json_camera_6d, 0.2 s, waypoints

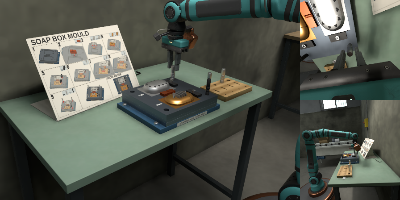R 98 -140 1225, -3 90 43, -65 -35 68, 29. Camera 1332, 3 -91 -42
{"arm": {"position": [0.098, -0.140, 1.225], "rotation": [-0.763, 0.254, -0.595, -0.646, -0.345, 0.681], "gripper": 0.029}}

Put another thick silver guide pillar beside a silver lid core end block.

{"arm": {"position": [0.110, -0.175, 1.213], "rotation": [-0.763, 0.255, -0.594, -0.646, -0.346, 0.680], "gripper": 0.029}}
